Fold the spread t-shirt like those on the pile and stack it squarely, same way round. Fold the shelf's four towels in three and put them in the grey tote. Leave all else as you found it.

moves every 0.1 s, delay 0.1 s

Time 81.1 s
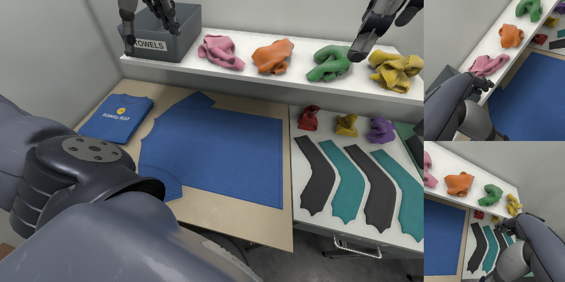C554 R545520300500600500562500579096t515488623i521606624m504606625r487607622l472604602e592491233 L474538339500600500438500421096t515512623i521394624m504394625r487393622l472396602e389528305 E537554

hold
E491503
E467509
E434518
E401527
E376534
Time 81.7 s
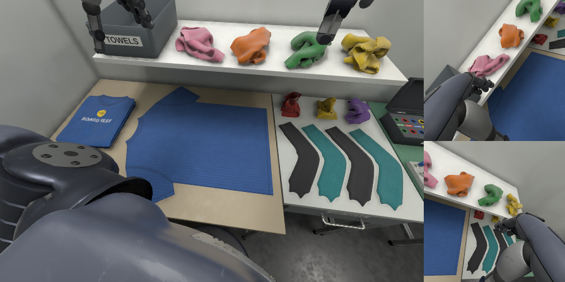C557 R533519307500600500548500588096t515488623i521606624m504606625r487607622l472604602e591490249 L456537334500600500452500412096t515512623i521394624m504394625r487393622l472396602e379527286 E528557

E365537
E368536
E387531
E418522
hold
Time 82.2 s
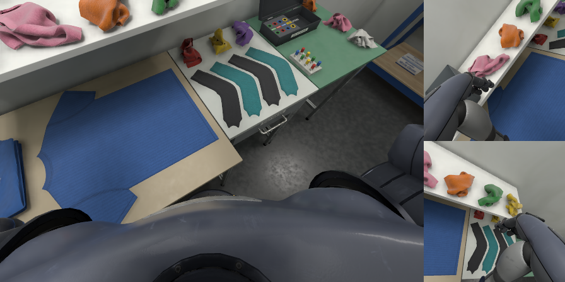C567 R480516313500600500483500599096t515488623i521606624m504606625r487607622l472604602e561487304 L403534287500600500517500401096t515512623i521394624m504394625r487393622l472396602e372524201 E489567

hold
hold
hold
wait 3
E504498
E520490
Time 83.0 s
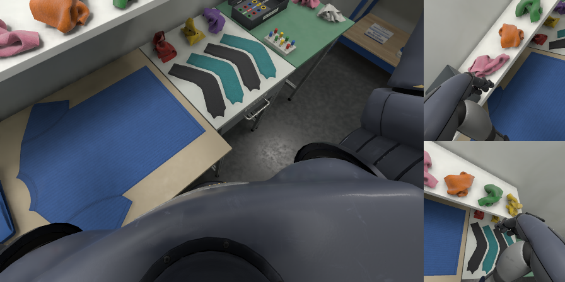C569 R471516311500600500472500596096t515488623i521606624m504606625r487607622l472604602e554486310 L398534276500600500528500404096t515512623i521394624m504394625r487393622l472396602e376524187 E483569

E546477
E578461
E608446
E633434
E650425
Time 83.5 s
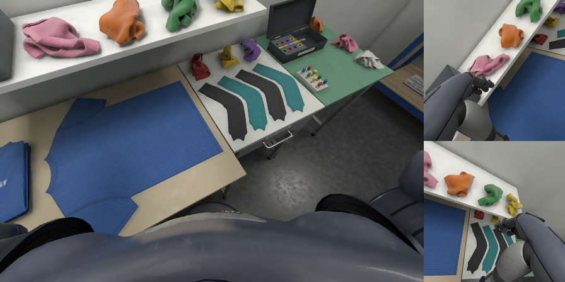C561 R493518314500600500500500600096t515488623i521606624m504606625r487607622l472604602e572489291 L413536301500600500500500400096t515512623i521394624m504394625r487393622l472396602e368526222 E499561

E659421
E658421
E648426
E630435
E604448
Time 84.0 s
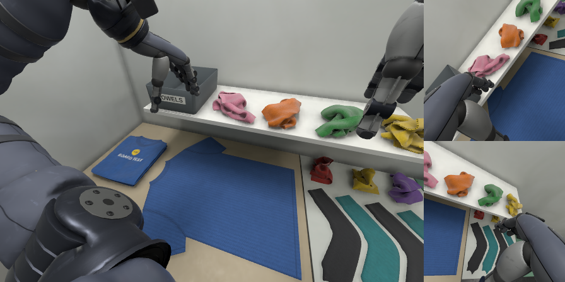C540 R550525294500600500567500574096t515488623i521606624m504606625r487607622l472604602e592496224 L482543338500600500433500426096t515512623i521394624m504394625r487393622l472396602e395533311 E542539

E572464
hold
hold
hold
hold
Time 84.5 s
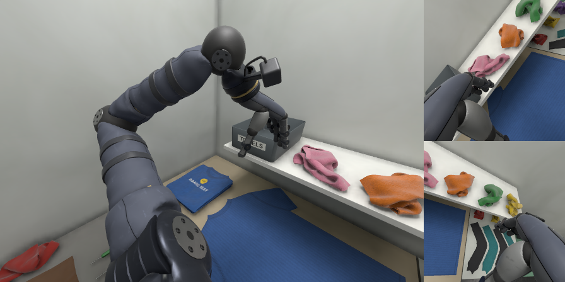C526 R574530265500600500593500536096t515488623i521606624m504606625r487607622l472604602e580501182 L533548334500600500407500464096t515512623i521394624m504394625r487393622l472396602e443538349 E568526

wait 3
E504505
E516527
E535558
E551586
E558597
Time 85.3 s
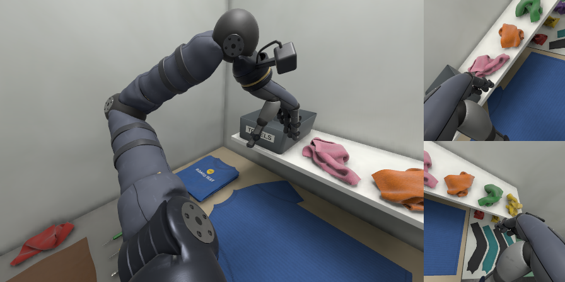C532 R576528260500600500595500530096t515488623i521606624m504606625r487607622l472604602e577499178 L539546332500600500405500470096t515512623i521394624m504394625r487393622l472396602e451536353 E572531

E551585
E534556
hold
hold
hold
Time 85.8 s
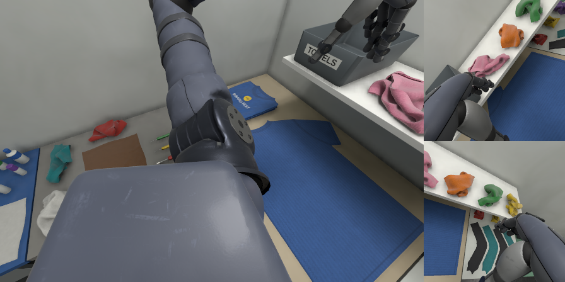C553 R581520245500600500600500507096t515488623i521606624m504606625r487607622l472604602e563491165 L562538324500600500400500493096t515512623i521394624m504394625r487393622l472396602e481528364 E585553

hold
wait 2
B500500501
B500500508
B500500522
L499500501 B500500539
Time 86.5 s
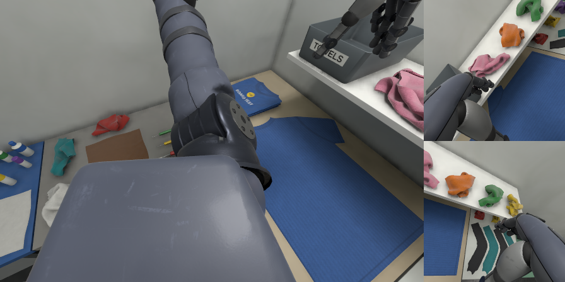C555 R581520244500600500600500506096t515488623i521606624m504606625r487607622l472604602e561491164 L564538323500600500400500494096t515512623i521394624m504394625r487393622l472396602e483528365 E586554

R499500502 B500500553
L498500502 B500500563
B500500569
L499500500 B500500571
B500500569
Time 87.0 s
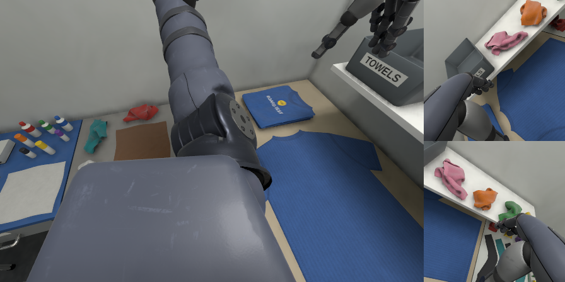C555 R581520244500600500600500506096t515488623i521606624m504606625r487607622l472604602e562491164 L563538323500600500400500494096t515512623i521394624m504394625r487393622l472396602e482528364 E586554

B500500563
B500500553
B500500541
B500500527
L501499498
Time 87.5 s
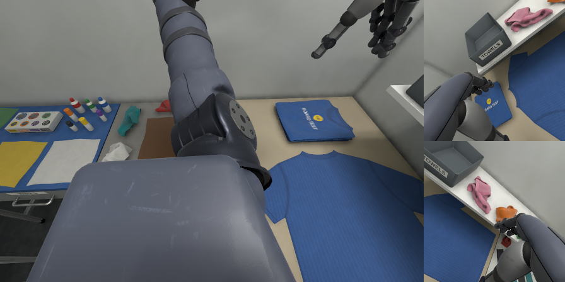C555 R581520244500600500600500506096t515488623i521606624m504606625r487607622l472604602e562491163 L563538323500600500400500494096t515512623i521394624m504394625r487393622l472396602e484528364 E586554

L502499497
hold
R500500498
hold
hold
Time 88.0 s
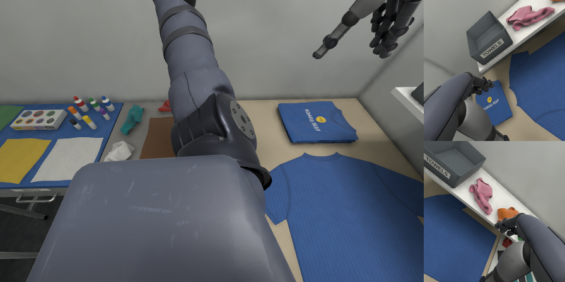C555 R581520244500600500600500506096t515488623i521606624m504606625r487607622l472604602e562491164 L564538323500600500400500494096t515512623i521394624m504394625r487393622l472396602e482527365 E586554

hold
L500500500
hold
hold
E498500
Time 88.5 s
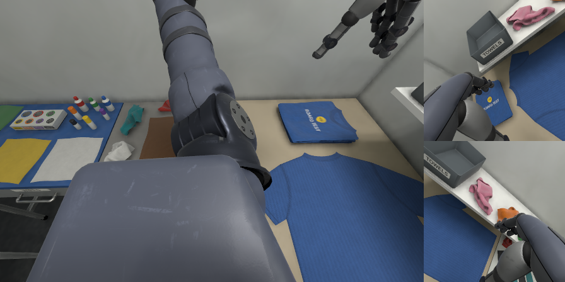C555 R581520244500600500600500506096t515488623i521606624m504606625r487607622l472604602e562491164 L564538323500600500400500494096t515512623i521394624m504394625r487393622l472396602e482528364 E586554

E486500
E462501
E431502
E400504
E373505
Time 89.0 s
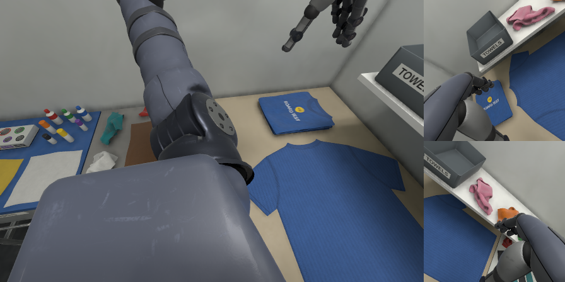C555 R578520259500600500597500524096t515488623i521606624m504606625r487607622l472604602e574490176 L546538333500600500403500476096t515512623i521394624m504394625r487393622l472396602e459528359 E575555

E354505
E344505
E343505
E352505
E370505
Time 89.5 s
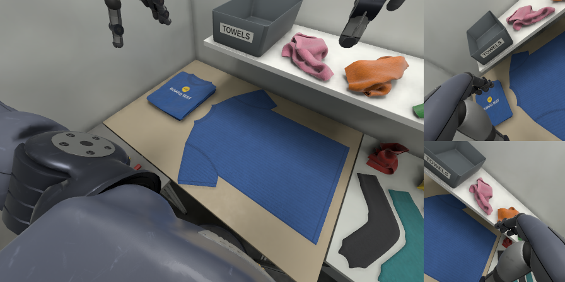C556 R542519302500600500558500581096t515488623i521606624m504606625r487607622l472604602e592490237 L469537338500600500442500419096t515512623i521394624m504394625r487393622l472396602e386527301 E535556

E396504
E428503
hold
hold
hold
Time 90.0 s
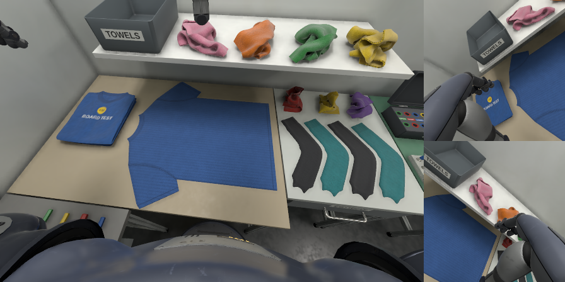C558 R500519314500600500508500600096t515488623i521606624m504606625r487607622l472604602e577490284 L419537307500600500492500400096t515512623i521394624m504394625r487393622l472396602e367527232 E504557

hold
hold
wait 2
R505504502t500506501i500494501m500493500r500493500l500495503 L501504504t500494501i500506501m500507500r500507500l500505503
R510510505t500512501i500488501m500488500r500488500l500491505 L502509509t500489501i500512501m500512500r500512500l500509505
R518518510t500511501i500487501m500488500r500488500 L504516515t500489501i500513501m500512500r500512500
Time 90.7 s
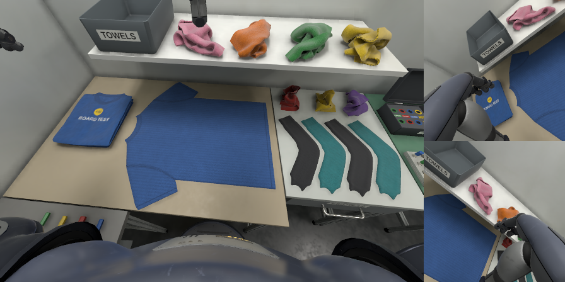C558 R500520314500600500507500600096t515491624i521602625m504603625r488603622l472602604e577490285 L418538307500600500493500400096t515509624i521398625m504397625r488397622l472398604e368527231 E503557

R525525513500501500500t500513500i500488500m500488500r500488500l501491504 L506522521500501500500t500487500i500512500m500512500r500512500l501510504
R529530514t500512500i500489500m500488500r500488500l501490503 L507527525t500488500i500511500m500512500r500512500l501510503
R531534514500501500500t500512500i500489500m500488500r500488500l501490502 L507530526500501500500t500488500i500511500m500512500r500512500l501509502
R531536513t500513500i500489500m500488500r500488500l500488501 L507532525t500487500i500511500m500512500r500512500l500513501
R530536512500501500500t500511500i500489500m500488500r500488500l500488500e530521500 L506532523501501500500t500489500i500511500m500512500r500512500l500512500
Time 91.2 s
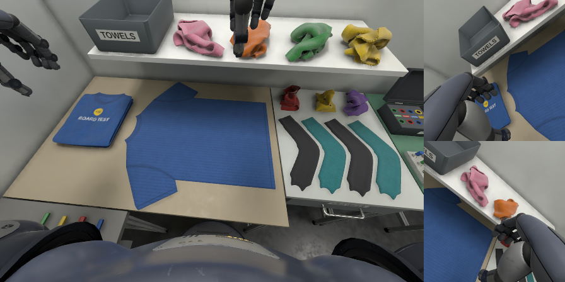C558 R512534320500600500508500600061t515509624i521584626m504585625r488585622l473587609e590499288 L421550318500600499492499400061t515492624i521416626m504415625r488415622l473412609e367526237 E503557

R529536510t500509500i500495500m500495500r500495500 L506532520501501500500t500490500i500505500m500505500r500505500l500510500
R528536508500501500500t500502500i500495500m500495500r500495500l500496500 L507532518t500498500i500505500m500505500r500505500l500504500
R526537507t500502500m500497500l500498500 L507532515501501500500t500498500i500503500m500503500r500503500
R526538506500501500500t500502500i500497500m500498500 L507533513t500498500m500502500
R524539504500501500500t501512498i500493499m500496499 L506533509500501500500t501488498i500507499m500504499
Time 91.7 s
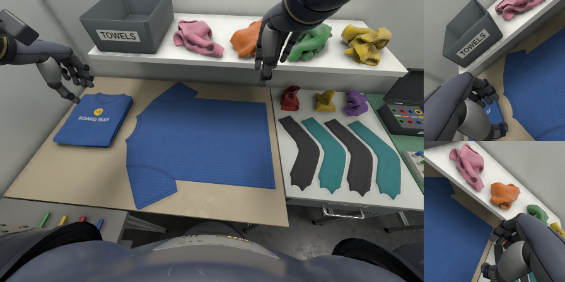C558 R529556326500600500509500600039t515519624i521573626m504573625r488574622l473575609e606512287 L425569329500600500490500401039t515481624i521427626m504427625r488426622l473425609e367525245 E503557

R523539503t500503500i500498500m500499500e520521493 L506533505500501500500t500497500i500502500m500501500
R521539501500501500500t500499500i500501500 L506534502t500501500i500499500
R520539499 L505534500
R519539497 L506534499m500499500
R519540496 L506535499
